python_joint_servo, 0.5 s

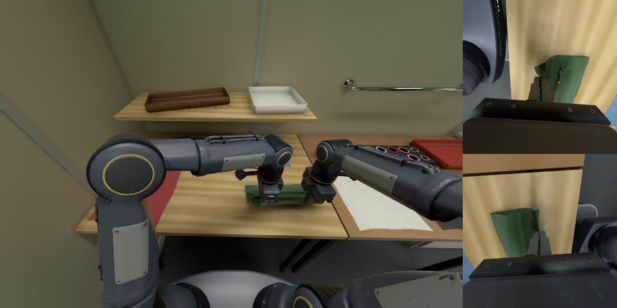R joints -1 2 -1 111 -21 70 -82, 350 -275 55, -5 0 -100, -100 0 5, 2. L joints -40 40 16 85 -20 76 -27, 344 -112 64, -6 0 -100, 100 0 -6, 2. Torso joints 309. Base. Head 0 42. Camera 55 -1 549, 74 0 -67, 0 -100 0
right.servo_j([-0.009, 0.043, -0.013, 1.944, -0.371, 1.229, -1.429])
right.gripper.move(0.002)
left.servo_j([-0.706, 0.695, 0.281, 1.489, -0.342, 1.324, -0.465])
left.gripper.move(0.002)
torso.move(0.309)
base.move(0.000, 0.000, 0.000)
head.move(-0.001, 0.735)

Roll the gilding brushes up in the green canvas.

right.servo_j([-0.016, 0.145, -0.008, 1.794, -0.354, 1.353, -1.438])
right.gripper.move(0.004)
left.servo_j([-0.654, 0.768, 0.286, 1.307, -0.302, 1.468, -0.560])
left.gripper.move(0.003)
head.move(-0.001, 0.736)
